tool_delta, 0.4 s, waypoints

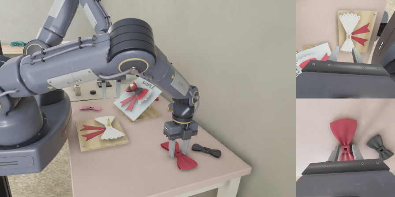R 130 453 647, 0 100 0, 92 0 38, 42. L -136 308 811, 0 100 2, -95 0 -31, 42. Base. Camera 467, 2 36 93, 100 -5 0

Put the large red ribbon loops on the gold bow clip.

R500500501500500500458 L443439463500498507500 B500500500
